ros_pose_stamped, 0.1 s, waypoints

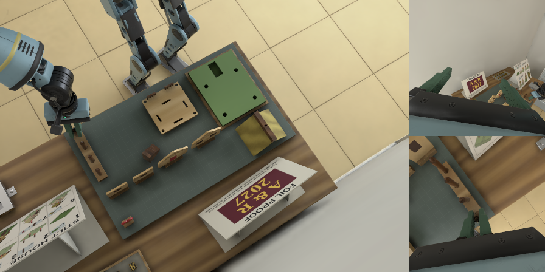R 267 -536 61, 25 -18 -95, -59 -80 0, 11. L 461 44 522, 65 -75 -15, -76 -62 -19, 110. Base. Camera 725 -606 1310, -15 25 -96, 70 71 8
right_pose: {position: {x: 0.2667, y: -0.5359, z: 0.0609}, orientation: {x: 0.938, y: -0.309, z: 0.147, w: 0.047}}
right_gripper: {position: 0.0109}
left_pose: {position: {x: 0.4606, y: 0.0443, z: 0.5217}, orientation: {x: 0.654, y: -0.381, z: 0.618, w: 0.214}}
left_gripper: {position: 0.1100}
base: {forward: 0.0000, left: 0.0000, turn_left: 0.000}

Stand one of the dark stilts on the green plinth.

right_pose: {position: {x: 0.2674, y: -0.5345, z: 0.0769}, orientation: {x: 0.938, y: -0.309, z: 0.148, w: 0.047}}
right_gripper: {position: 0.0000}
left_pose: {position: {x: 0.4602, y: 0.0443, z: 0.5213}, orientation: {x: 0.655, y: -0.381, z: 0.617, w: 0.213}}
base: {forward: 0.0003, left: 0.0003, turn_left: 0.000}
